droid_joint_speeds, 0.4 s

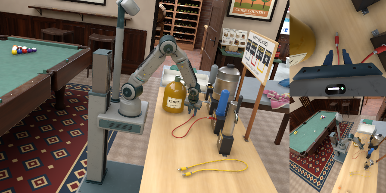R joints 23 26 32 126 17 22 -79, 486 110 47, 14 35 -93, 93 -37 0, 30. Torso joints 447. Base. Camera 254 -1494 797, -7 92 -39, 99 12 11

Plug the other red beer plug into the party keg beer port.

[0.22, 0.15, 0.39, -0.05, 0.20, -0.09, -0.24, 0.73, 0.000, 0.000, 0.000, 0.000]
